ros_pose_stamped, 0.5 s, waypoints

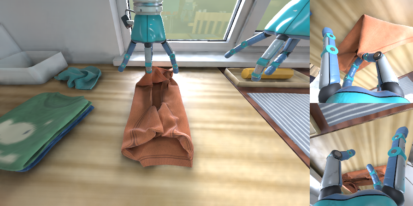R 399 -252 136, -1 1 -100, -50 87 1, 43, tips 0 -28 123, 90 0 114, 0 28 123, -96 0 108. L 462 16 113, -1 1 -100, 100 -2 -1, 0, tips 0 7 120, 82 0 119, 0 -5 118, -75 0 122. Base. Head 0 42. Camera 162 0 256, 74 0 -67, 0 -100 0
right_pose: {position: {x: 0.3991, y: -0.2524, z: 0.1356}, orientation: {x: 0.258, y: -0.966, z: -0.004, w: 0.003}}
right_gripper: {position: 0.0430}
right_thumb: {thumb_x: 0.0000, thumb_y: -0.0281, thumb_z: 0.1235}
right_index: {index_x: 0.0901, index_y: 0.0000, index_z: 0.1137}
right_middle: {middle_x: 0.0000, middle_y: 0.0283, middle_z: 0.1233}
right_ring: {ring_x: -0.0961, ring_y: 0.0000, ring_z: 0.1083}
left_pose: {position: {x: 0.4624, y: 0.0158, z: 0.1130}, orientation: {x: -0.712, y: -0.702, z: -0.001, w: 0.006}}
left_gripper: {position: 0.0000}
left_thumb: {thumb_x: 0.0000, thumb_y: 0.0074, thumb_z: 0.1201}
left_index: {index_x: 0.0820, index_y: 0.0000, index_z: 0.1194}
left_middle: {middle_x: 0.0000, middle_y: -0.0046, middle_z: 0.1183}
left_ring: {ring_x: -0.0752, ring_y: 0.0000, ring_z: 0.1220}
base: {forward: 0.0000, left: 0.0000, turn_left: 0.000}
head: {pan: 0.002, tilt: 0.734}

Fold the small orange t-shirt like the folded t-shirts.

right_pose: {position: {x: 0.4018, y: -0.2437, z: 0.1366}, orientation: {x: 0.265, y: -0.964, z: -0.004, w: 0.004}}
right_thumb: {thumb_x: 0.0000, thumb_y: -0.0282, thumb_z: 0.1235}
right_index: {index_x: 0.0932, index_y: 0.0000, index_z: 0.1110}
right_middle: {middle_x: 0.0000, middle_y: 0.0284, middle_z: 0.1233}
right_ring: {ring_x: -0.0962, ring_y: 0.0000, ring_z: 0.1082}
left_pose: {position: {x: 0.4308, y: -0.0020, z: 0.1137}, orientation: {x: -0.728, y: -0.686, z: -0.001, w: 0.006}}
left_thumb: {thumb_x: 0.0000, thumb_y: -0.0158, thumb_z: 0.1012}
left_index: {index_x: 0.0843, index_y: 0.0000, index_z: 0.1176}
left_middle: {middle_x: 0.0000, middle_y: 0.0253, middle_z: 0.0892}
left_ring: {ring_x: -0.0750, ring_y: 0.0000, ring_z: 0.1221}
base: {forward: 0.0298, left: -0.0030, turn_left: 0.069}
head: {pan: 0.000, tilt: 0.734}
